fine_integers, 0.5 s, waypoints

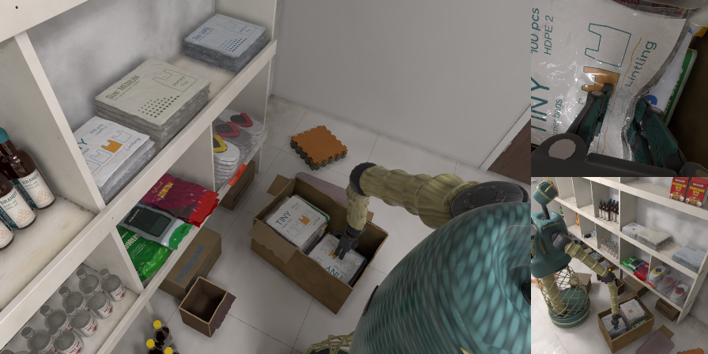R 314 -642 230, 1 9 -100, -18 -98 -9, 31. Camera 273 349 1782, 30 -58 -76, -83 -55 8
31415,-64244,22981,-30407,2767,-14,3091

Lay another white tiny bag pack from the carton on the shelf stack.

31139,-64082,22476,-30408,2832,1,1020
